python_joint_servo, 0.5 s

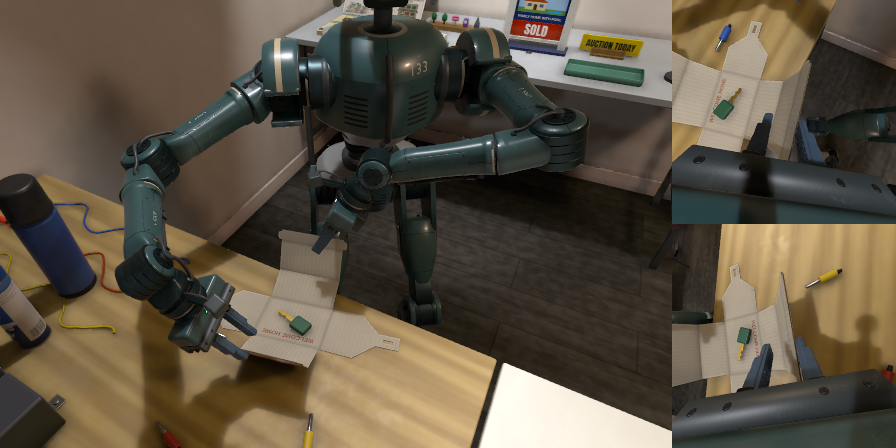R joints 68 54 -65 74 -75 83 -55, 534 -292 923, 3 52 -85, 94 -29 -15, 33. L joints 94 6 -103 110 -99 46 -1, 304 -154 923, -2 -52 -86, -95 29 -15, 32. Torso joints 380. Base. Camera 956 -145 1552, -75 3 -67, 6 100 -3
right.servo_j([1.188, 0.942, -1.132, 1.297, -1.304, 1.441, -0.952])
right.gripper.move(0.033)
left.servo_j([1.638, 0.102, -1.804, 1.923, -1.730, 0.807, -0.021])
left.gripper.move(0.032)
torso.move(0.380)
base.move(0.000, 0.000, 0.000)

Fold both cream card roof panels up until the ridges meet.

right.servo_j([1.187, 1.061, -1.105, 1.536, -1.265, 1.453, -0.809])
right.gripper.move(0.000)
left.servo_j([1.658, 0.092, -1.727, 1.766, -1.559, 0.861, -0.230])
left.gripper.move(0.000)
